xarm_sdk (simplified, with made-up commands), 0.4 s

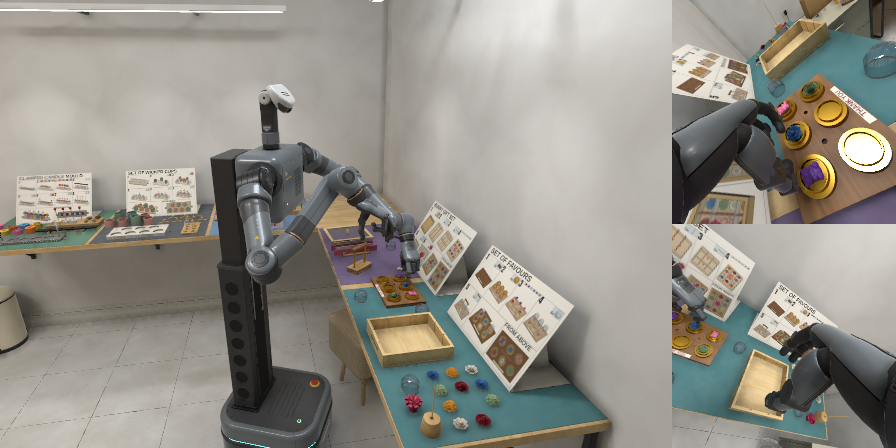R 469 -190 352, -1 -1 -100, 98 21 -1, 63, tips 17 7 124, 27 86 125, 6 86 125, -13 40 66. L 557 141 57, 0 1 -100, -44 90 1, 26, tips 17 -17 107, 27 -75 109, 6 -44 75, -13 -40 66. Base. Camera 652 -1449 871, -23 91 -35, 97 24 -1
right.set_servo_cartesian([468.7, -189.8, 352.4, -179.5, 0.7, 101.9])
right.set_gripper_position(554)
right.move_thumb(17.2, 7.2, 123.6)
right.move_index(27.2, 86.3, 124.7)
right.move_middle(5.6, 86.3, 124.8)
right.move_ring(-13.1, 39.9, 66.3)
left.set_servo_cartesian([557.3, 141.2, 56.7, 179.6, 0.2, -153.9])
left.set_gripper_position(228)
left.move_thumb(17.0, -17.4, 107.5)
left.move_index(26.6, -75.3, 108.6)
left.move_middle(5.6, -43.9, 74.7)
left.move_ring(-13.1, -40.1, 66.3)
base.move(0.0, 0.0, 0.0)

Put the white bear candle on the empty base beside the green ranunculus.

right.set_servo_cartesian([468.8, -190.2, 352.2, -179.5, 0.7, 101.8])
right.move_thumb(17.1, 7.4, 123.6)
right.move_index(27.3, 87.0, 124.7)
right.move_middle(5.6, 85.9, 125.0)
right.move_ring(-13.3, 39.9, 66.4)
left.set_servo_cartesian([548.4, 187.5, 60.0, 180.0, 0.4, -137.4])
left.move_thumb(17.0, -17.9, 107.5)
left.move_index(26.5, -75.4, 108.5)
left.move_middle(5.6, -44.0, 74.0)
left.move_ring(-13.2, -40.1, 65.8)
